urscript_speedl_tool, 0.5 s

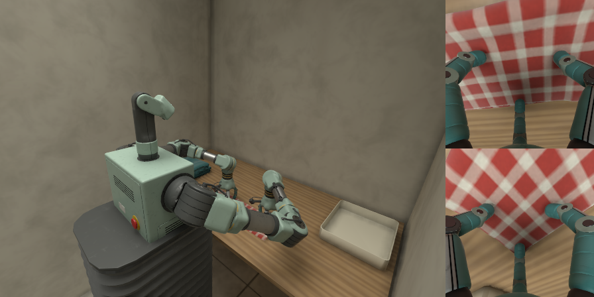R 241 711 855, 0 100 0, 48 0 88, 77, tips 0 -47 147, 40 23 147, -40 23 147. L 35 711 1025, 0 100 0, -92 0 40, 100, tips 0 58 147, 50 -29 147, -50 -29 147. Base. Camera 1531, 1 36 93, 100 -2 0

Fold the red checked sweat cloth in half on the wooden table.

speedl(in_tool([0.000, 0.000, 0.001, 0.00, 0.00, 0.00]), a=5) # right
rq_move(94) # right
set_thumb([0.000, -0.008, 0.000]) # right
set_index([0.008, 0.005, 0.000]) # right
set_middle([-0.008, 0.004, 0.000]) # right
speedl(in_tool([0.000, 0.000, 0.001, 0.00, 0.00, 0.00]), a=5) # left
rq_move(75) # left
set_thumb([0.000, 0.000, 0.000]) # left
set_index([0.000, 0.000, 0.000]) # left
set_middle([0.000, 0.000, 0.000]) # left
set_base([0.000, 0.000, 0.000])
